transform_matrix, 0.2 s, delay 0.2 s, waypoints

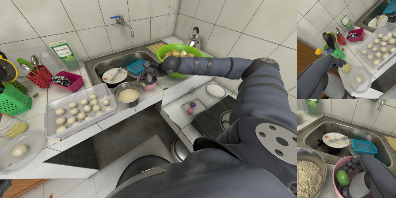R 528 -187 218, 2 37 -93, 100 -3 1, 38, tips 15 22 124, 23 77 126, 6 74 125, -10 40 66, -22 39 59. L 321 352 423, 0 0 -100, -100 0 0, 96, tips 15 12 123, 21 -106 124, 4 -106 125, -13 -107 122, -28 -104 102. Head -24 52. Camera 118 -31 633, 56 -25 -79, -41 -91 0
right matrix: 0.024 0.999 0.021 0.528 0.928 -0.030 0.370 -0.187 0.371 0.011 -0.929 0.218; gripper: 0.038; thumb: 0.015 0.022 0.124; index: 0.023 0.077 0.126; middle: 0.006 0.074 0.125; ring: -0.010 0.040 0.066; little: -0.022 0.039 0.059
left matrix: 0.000 -1.000 0.000 0.321 -1.000 0.000 0.000 0.352 0.000 0.000 -1.000 0.423; gripper: 0.096; thumb: 0.015 0.012 0.123; index: 0.021 -0.106 0.124; middle: 0.004 -0.106 0.125; ring: -0.013 -0.107 0.122; little: -0.028 -0.104 0.102
head: -0.420 0.907

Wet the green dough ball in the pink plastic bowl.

right matrix: 0.025 1.000 0.016 0.527 0.930 -0.029 0.365 -0.186 0.366 0.006 -0.931 0.216; gripper: 0.065; thumb: 0.016 0.001 0.123; middle: 0.006 0.086 0.125; little: -0.021 0.039 0.060
left matrix: 0.005 -1.000 0.000 0.322 -1.000 -0.005 0.000 0.352 0.000 0.000 -1.000 0.423
head: -0.418 0.907
